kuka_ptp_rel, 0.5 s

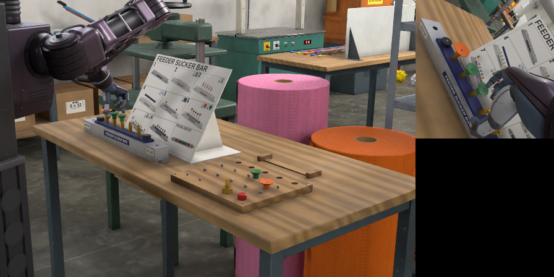R joints 111 13 -127 121 56 -73 115, 454 -12 109, 1 -13 -99, 100 -1 1, 41, tips 13 2 99, 13 77 100, 5 37 62, -8 34 55, -18 33 50. Torso joints 639. Base. Camera -1039 -1154 550, 85 46 -27, 48 -88 0

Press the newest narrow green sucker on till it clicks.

PTP_REL {A1 -3.33, A2 0.24, A3 -0.97, A4 -0.25, A5 -3.72, A6 0.47, A7 2.23}
GRIP(41.6)
